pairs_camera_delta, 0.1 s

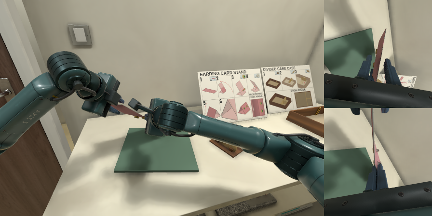R -52 34 518, -37 6 93, 18 -97 14, 1. L -149 -6 468, 16 31 94, 30 -92 25, 30. Base. Camera 420, 0 -90 -44

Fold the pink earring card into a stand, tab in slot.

R: position x=+0 y=+0 z=+0 rotation rx=+0.0 ry=+0.0 rz=+0.0 grip=-1 | L: position x=-1 y=+0 z=+2 rotation rx=-4.0 ry=+1.6 rz=+1.3 | base forward=+0 left=+0 turn_left=+0.0
